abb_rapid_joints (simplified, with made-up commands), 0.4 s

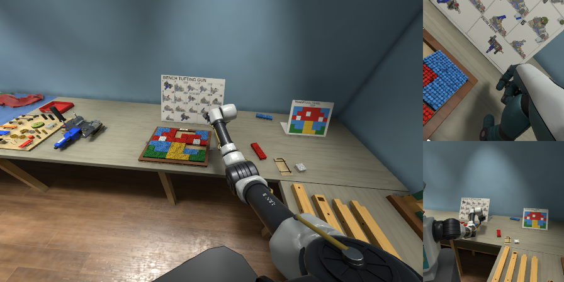R joints 55 14 56 3 -68 11, 693 -388 55, 1 0 -100, 95 -31 0, 30, tips 16 16 107, 16 77 108, 6 44 74, -10 40 66, -22 39 59. Torso joints 258. Base. Head -26 38. Camera 122 -46 600, 64 -34 -69, -43 -90 4
MoveAbsJ [55.1,13.5,55.8,2.5,-68.3,10.5], v10, fine, tool0;
g_MoveTo 29.7;
Set_thumb [16.2,15.9,107.2];
Set_index [16.0,77.4,107.7];
Set_middle [6.2,43.7,73.9];
Set_ring [-9.8,40.4,65.7];
Set_little [-21.7,39.4,59.4];
Set_torso [258.4];
Set_base [0.0,0.0,0.0];
Set_head [-25.8,37.7];

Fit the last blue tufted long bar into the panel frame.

MoveAbsJ [55.5,13.7,54.6,2.8,-67.7,10.3], v80, fine, tool0;
g_MoveTo 30.0;
Set_index [16.0,77.7,107.6];
Set_middle [6.3,43.9,74.0];
Set_ring [-9.8,40.4,65.4];
Set_little [-21.5,39.4,59.5];
Set_base [17.8,-10.6,-1.3];
